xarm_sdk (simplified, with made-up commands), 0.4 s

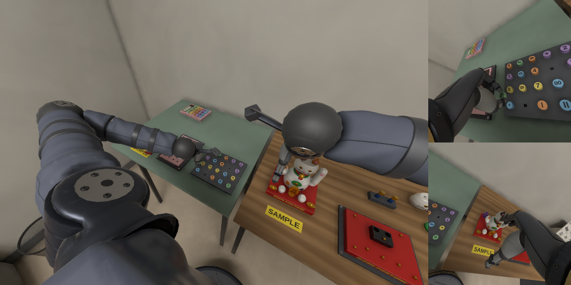R 433 85 270, 0 0 -100, 100 0 0, 96, tips 15 -12 123, 21 106 124, 4 106 125, -13 107 122, -28 104 102. L 391 405 61, 2 2 -100, -81 -58 -2, 5, tips 15 -32 124, 16 -60 125, 6 -44 66, -10 -41 58, -22 -41 53. Base. Camera 111 56 601, 53 49 -69, 67 -74 0
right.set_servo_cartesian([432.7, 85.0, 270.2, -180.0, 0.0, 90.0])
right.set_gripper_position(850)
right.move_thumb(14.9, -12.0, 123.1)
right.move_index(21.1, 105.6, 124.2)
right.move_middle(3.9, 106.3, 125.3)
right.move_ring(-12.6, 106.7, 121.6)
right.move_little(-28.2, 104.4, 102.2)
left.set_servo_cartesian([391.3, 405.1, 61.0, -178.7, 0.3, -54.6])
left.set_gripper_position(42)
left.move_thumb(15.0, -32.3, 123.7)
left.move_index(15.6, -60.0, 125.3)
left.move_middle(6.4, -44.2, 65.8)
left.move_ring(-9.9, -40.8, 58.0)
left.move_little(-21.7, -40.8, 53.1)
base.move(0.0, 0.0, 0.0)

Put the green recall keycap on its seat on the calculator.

right.set_servo_cartesian([432.8, 84.8, 270.4, -180.0, 0.0, 90.0])
left.set_servo_cartesian([403.0, 454.0, 60.5, -178.8, 0.0, -72.0])
left.set_gripper_position(0)
left.move_thumb(16.1, -45.0, 119.7)
left.move_index(17.6, -46.3, 120.2)
left.move_middle(6.4, -44.7, 63.3)
left.move_ring(-9.9, -41.9, 55.8)
left.move_little(-21.6, -41.5, 51.4)
